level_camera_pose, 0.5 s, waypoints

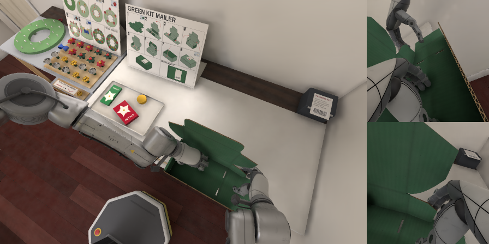R 187 677 58, -28 94 16, 61 5 79, 58, tips 13 14 134, 25 88 135, 7 88 136, -11 88 131. L 0 710 123, 1 100 0, -97 1 24, 67, tips 12 -9 133, 24 -92 135, 7 -92 135, -11 -92 131. Base. Camera 728, -4 91 41, 100 4 0
R547669265472594516561505579058t500500500i500500500m500500500r500500500 L500678281501600500403501524067t500500500i500500500m500500500r500500500 B500500500

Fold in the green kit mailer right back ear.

R534669261471594516561505579057t500499500i501499500 L500679281501600500403502524063t501496501i501500500
